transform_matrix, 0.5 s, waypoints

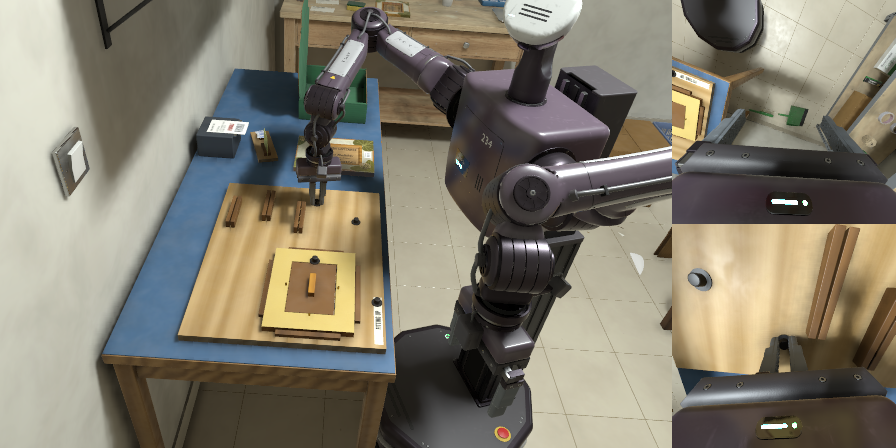R 389 -280 32, 0 0 -100, 99 -10 0, 13. L 361 454 260, 0 0 -100, 0 100 0, 110. Base. Camera 711 820 874, -25 -74 -63, -96 28 6
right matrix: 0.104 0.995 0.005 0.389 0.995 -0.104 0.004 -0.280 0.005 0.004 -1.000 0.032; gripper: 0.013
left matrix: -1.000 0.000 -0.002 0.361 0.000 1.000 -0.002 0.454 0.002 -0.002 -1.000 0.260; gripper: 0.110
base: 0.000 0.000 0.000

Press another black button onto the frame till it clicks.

right matrix: 0.104 0.995 0.005 0.403 0.995 -0.104 0.005 -0.255 0.005 0.005 -1.000 0.071; gripper: 0.000
left matrix: -1.000 0.000 -0.002 0.361 0.000 1.000 -0.002 0.453 0.002 -0.002 -1.000 0.260
